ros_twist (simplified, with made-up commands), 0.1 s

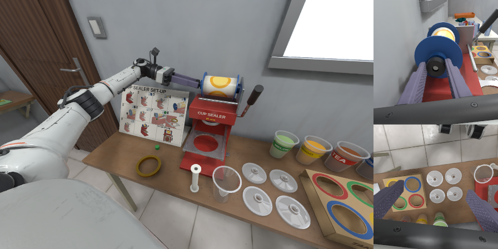R 404 -175 436, 0 0 -100, 0 100 0, 128. L 634 334 328, 42 -88 -21, -90 -44 6, 38. Base. Head 34 37. Camera 141 49 521, 66 45 -60, 56 -83 0

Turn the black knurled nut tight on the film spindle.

right_twist: {linear: {x: 0.000, y: 0.000, z: 0.000}, angular: {x: 0.00, y: 0.00, z: 0.00}}
right_gripper: {position: 0.128}
left_twist: {linear: {x: 0.001, y: -0.005, z: 0.002}, angular: {x: 0.87, y: -1.82, z: -0.41}}
left_gripper: {position: 0.033}
cmd_vel: {linear: {x: 0.000, y: 0.000}, angular: {z: 0.00}}
head: {pan: 0.00, tilt: 0.00}
